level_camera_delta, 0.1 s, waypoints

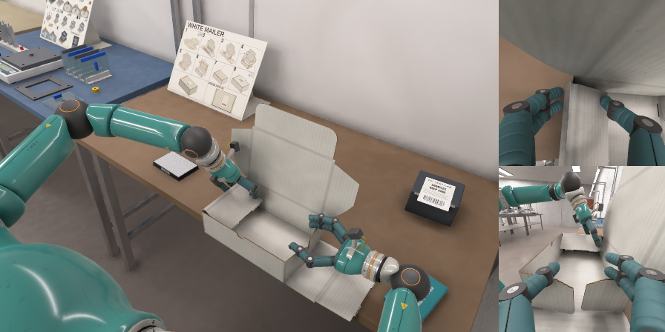R 136 639 583, -79 10 61, 60 -12 79, 67, tips 0 -42 146, 12 43 147, -12 42 147. L -6 672 767, 46 85 24, 76 -24 -60, 53, tips 0 35 145, 12 -35 147, -12 -36 146. Base. Camera 1577, 1 60 80, 100 -1 0

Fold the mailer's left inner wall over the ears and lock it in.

R500509501497498502502t500499499i500500500m500501500 L498514503512498506486t500492499i500506500m500506500 B500500500
